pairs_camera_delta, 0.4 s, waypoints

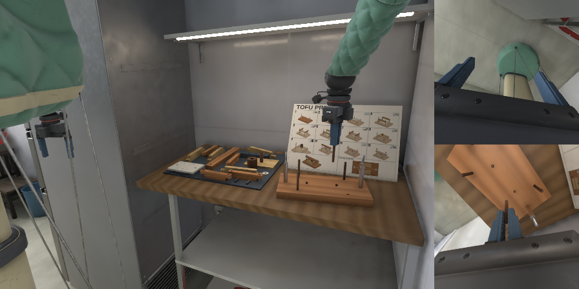R 389 -10 909, 5 96 29, 73 -23 64, 7. L -604 38 1043, 5 96 28, 96 3 -27, 110. Base. Camera 1265, -5 -96 -28

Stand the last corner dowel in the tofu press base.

R: position x=+34 y=+39 z=-43 rotation rx=-0.3 ry=+0.6 rz=-0.2 grip=-7 | L: position x=+0 y=+0 z=+0 | base forward=+0 left=+0 turn_left=+0.0
